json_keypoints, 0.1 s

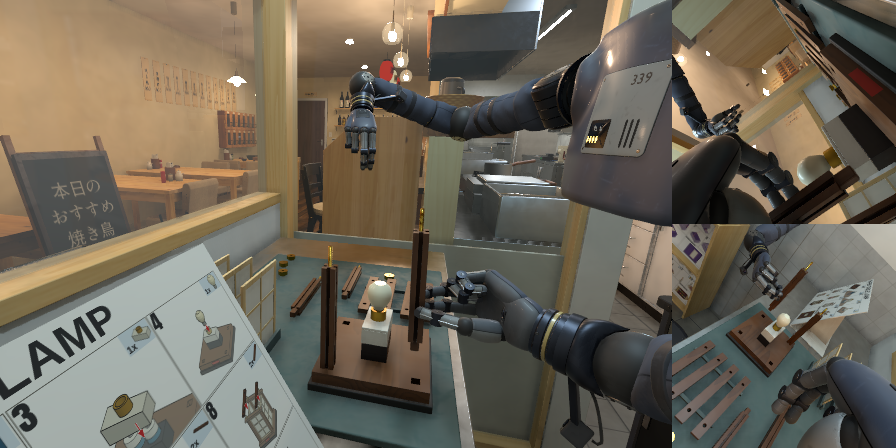R 451 -369 315, 0 0 -100, -1 100 0, 36, tips 15 22 125, 24 72 125, 6 72 126, -10 41 65, -22 39 59. L 377 77 156, 99 -17 0, 17 98 -4, 15, tips 15 -31 124, 23 -61 125, 6 -61 125, -10 -43 56, -22 -42 51. Base. Camera 482 520 380, 4 -97 -24, -100 -5 2
{"right": {"points": [450.2, -369.5, 434.6, 450.7, -397.0, 314.5, 450.3, -341.5, 314.7], "thumb": [15.1, 21.7, 124.8], "index": [23.8, 72.3, 125.5], "middle": [6.4, 72.1, 125.7], "ring": [-10.0, 40.7, 65.5], "little": [-21.6, 38.9, 59.5]}, "left": {"points": [258.8, 97.3, 156.4, 380.0, 94.2, 155.1, 374.2, 60.0, 156.6], "thumb": [15.1, -31.4, 124.3], "index": [23.2, -61.1, 125.3], "middle": [5.8, -61.1, 125.3], "ring": [-10.5, -42.8, 55.5], "little": [-22.2, -41.7, 50.9]}, "base": [0.0, 0.0, 0.000]}

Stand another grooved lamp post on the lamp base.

{"right": {"points": [450.3, -369.8, 434.5, 450.8, -397.5, 314.4, 450.5, -341.5, 314.5], "thumb": [15.0, 21.8, 124.8], "ring": [-10.1, 40.8, 65.5], "little": [-21.4, 38.9, 59.5]}, "left": {"points": [255.4, 108.9, 122.7, 374.8, 93.7, 126.3, 370.6, 74.0, 126.0], "thumb": [15.8, -51.1, 117.7], "index": [21.8, -51.1, 122.1], "middle": [6.1, -52.5, 121.6], "ring": [-10.7, -43.0, 55.1], "little": [-21.5, -41.9, 51.6]}}
